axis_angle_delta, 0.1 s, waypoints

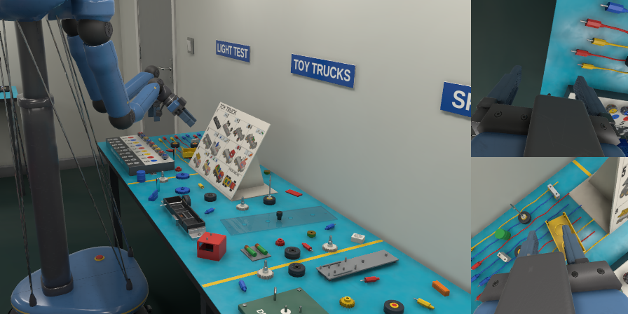R 521 44 151, 61 -35 -71, -49 -87 0, 44. L 448 400 105, 0 0 -100, 0 -100 0, 94. Base. Camera -218 -1925 668, 42 86 -31, 90 -43 1

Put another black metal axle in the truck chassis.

right position: 3.0 2.4 -1.8; rotation: 0.55 -0.13 -0.82 0.3
base: 0.0 0.0 0.0
